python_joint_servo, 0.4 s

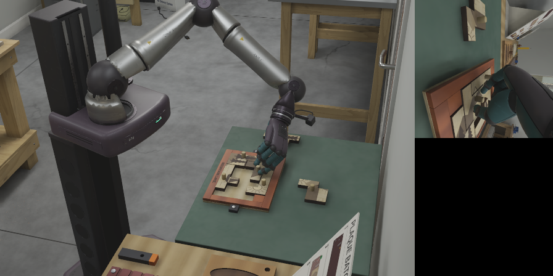R joints -68 69 -54 84 3 67 55, 478 136 34, -47 -46 -75, 73 -68 -4, 14, tips 16 26 124, 16 67 125, 7 44 68, -10 42 61, -22 40 56. Torso joints 701. Base. Camera 1142 -951 982, -51 66 -55, 81 59 -5
arm.servo_j([-1.189, 1.197, -0.940, 1.469, 0.061, 1.174, 0.957])
arm.gripper.move(0.014)
arm.move_thumb(0.016, 0.026, 0.124)
arm.move_index(0.016, 0.067, 0.125)
arm.move_middle(0.007, 0.044, 0.068)
arm.move_ring(-0.010, 0.042, 0.061)
arm.move_little(-0.022, 0.040, 0.056)
torso.move(0.701)
base.move(0.000, 0.000, 0.000)

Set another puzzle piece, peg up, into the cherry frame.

arm.servo_j([-1.187, 1.183, -0.950, 1.460, 0.049, 1.187, 0.947])
arm.move_thumb(0.015, 0.027, 0.124)
arm.move_index(0.015, 0.067, 0.126)
arm.move_middle(0.007, 0.044, 0.071)
arm.move_ring(-0.010, 0.042, 0.064)
arm.move_little(-0.021, 0.039, 0.060)
